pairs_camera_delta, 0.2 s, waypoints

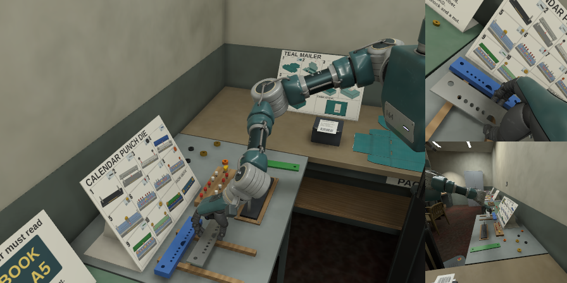R -6 256 1080, 0 88 48, -93 -18 32, 39, tips 15 19 124, 24 73 125, 7 73 125, -10 41 58, -22 40 53. Base. Camera 1632, 0 -87 -49

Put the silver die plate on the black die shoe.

position x=+20 y=-46 z=+21 rotation rx=+0.1 ry=+0.1 rz=-0.2 grip=-15 thumb thumb_x=+2 thumb_y=+20 thumb_z=-4 index index_x=-1 index_y=-11 index_z=-2 middle middle_x=-1 middle_y=-9 middle_z=-3 ring ring_x=+0 ring_y=+1 ring_z=-2 little little_x=+0 little_y=+1 little_z=-1 | base forward=+0 left=+0 turn_left=+0.0
